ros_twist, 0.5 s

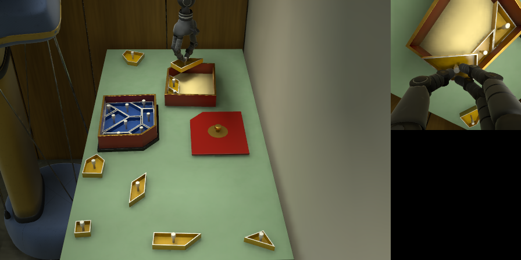R 675 23 925, -3 -3 -100, -92 -40 4, 2, tips 0 -13 177, 15 15 178, -15 7 177. Base. Camera 291 -1763 1955, 19 76 -62, 97 -23 2

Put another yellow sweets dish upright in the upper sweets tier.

twist: {linear: {x: -0.003, y: 0.007, z: -0.087}, angular: {x: 0.02, y: -0.03, z: 0.00}}
gripper: {position: 0.000}
thumb: {thumb_x: 0.000, thumb_y: 0.000, thumb_z: 0.000}
index: {index_x: 0.000, index_y: 0.000, index_z: 0.000}
middle: {middle_x: 0.000, middle_y: 0.000, middle_z: 0.000}
cmd_vel: {linear: {x: 0.000, y: 0.000}, angular: {z: 0.000}}
